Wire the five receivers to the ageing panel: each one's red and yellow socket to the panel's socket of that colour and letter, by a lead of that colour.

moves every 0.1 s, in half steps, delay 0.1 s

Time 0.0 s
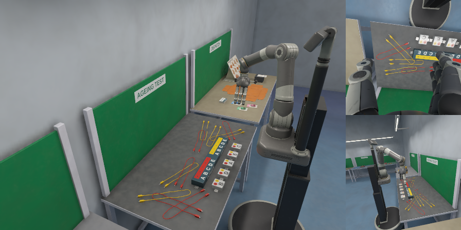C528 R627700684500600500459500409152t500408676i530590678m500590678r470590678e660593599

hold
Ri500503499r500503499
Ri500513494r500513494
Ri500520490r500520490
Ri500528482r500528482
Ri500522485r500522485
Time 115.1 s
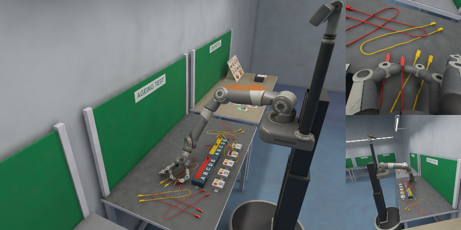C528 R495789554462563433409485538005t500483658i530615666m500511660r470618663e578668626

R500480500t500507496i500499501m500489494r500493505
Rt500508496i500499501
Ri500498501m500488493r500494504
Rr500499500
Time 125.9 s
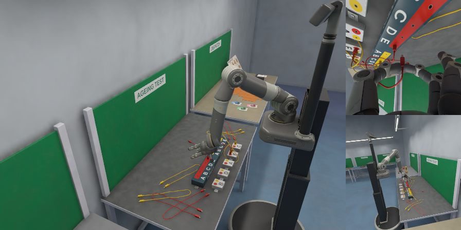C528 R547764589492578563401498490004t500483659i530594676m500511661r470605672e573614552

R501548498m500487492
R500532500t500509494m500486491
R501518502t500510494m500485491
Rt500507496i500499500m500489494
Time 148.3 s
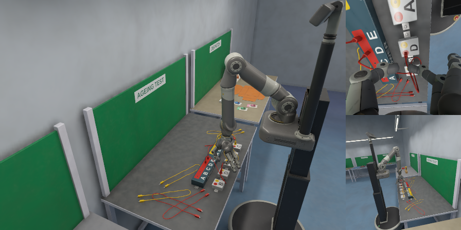C528 R571763572489599490575501433018t500478658i530619662m500520661r470619662e585594580

R483450520
R494470508i500505496
R498476501
R497468497500498500500
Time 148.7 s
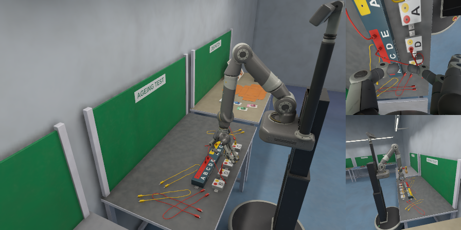C528 R568753575490599490575501434018t500478658i530622660m500520661r470624657e594588590

R493466498501490504500i500502498
R485472498500480508500
R471484494502470514500
R460494491504458520500
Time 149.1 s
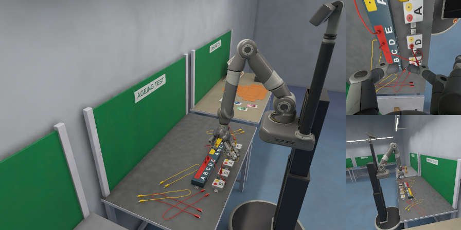C528 R565747574486598489581505442018t500478658i530625657m500520661r470624657e600584591

R455500488504450522500e482502445
R453500489505446524500e477506436
R453500489507446525500r500500499e475508436
R451500489510446526500
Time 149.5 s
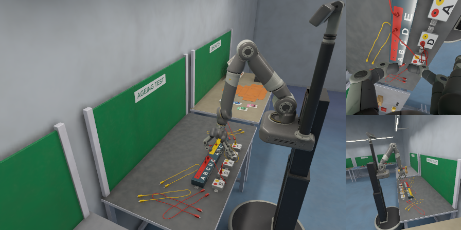C528 R555747572475596485595522477019t500478658i530625657m500520661r470624657e595585579

R449500490512446526500r500501499
R449500490514446525500r500505496
R449500490515448525500r500505496
R449500490515450525500r500503497
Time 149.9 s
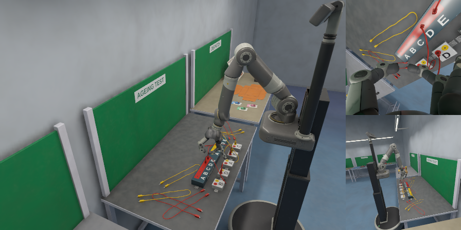C528 R544747569464591481590540519019t500478658i530625657m500520661r470624658e591588570

R451502489515450525500
R449502488517448524500
R451502487519450524500r500503497
R451500489520452526500
